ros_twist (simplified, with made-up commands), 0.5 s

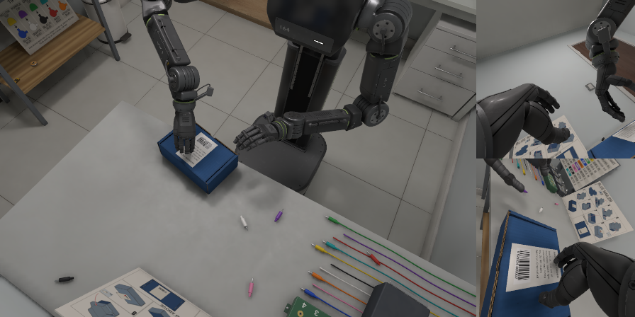R 540 -161 904, 3 -14 -99, 78 62 -6, 55, tips 13 6 104, 17 74 105, 4 73 105, -11 73 102, -23 73 92. L 497 -3 955, 84 -44 -33, -33 8 -94, 37, tips 13 -14 104, 17 -64 106, 3 -64 105, -10 -65 102, -24 -67 92. Base. Camera 944 229 1740, -44 -23 -86, -51 86 3

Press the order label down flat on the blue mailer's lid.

right_twist: {linear: {x: 0.027, y: 0.013, z: 0.000}, angular: {x: 0.13, y: -0.02, z: -0.69}}
right_gripper: {position: 0.055}
right_thumb: {thumb_x: 0.000, thumb_y: 0.000, thumb_z: 0.000}
right_index: {index_x: 0.000, index_y: 0.000, index_z: 0.000}
right_middle: {middle_x: 0.000, middle_y: 0.000, middle_z: 0.000}
right_ring: {ring_x: 0.000, ring_y: 0.000, ring_z: 0.000}
right_little: {little_x: 0.000, little_y: 0.000, little_z: 0.000}
left_twist: {linear: {x: 0.001, y: 0.000, z: 0.000}, angular: {x: 0.00, y: 0.00, z: 0.00}}
left_gripper: {position: 0.037}
left_thumb: {thumb_x: 0.000, thumb_y: 0.000, thumb_z: 0.000}
left_index: {index_x: 0.000, index_y: 0.000, index_z: 0.000}
left_middle: {middle_x: 0.000, middle_y: 0.000, middle_z: 0.000}
left_ring: {ring_x: 0.000, ring_y: 0.000, ring_z: 0.000}
left_little: {little_x: 0.000, little_y: 0.000, little_z: 0.000}
cmd_vel: {linear: {x: 0.000, y: 0.000}, angular: {z: 0.000}}
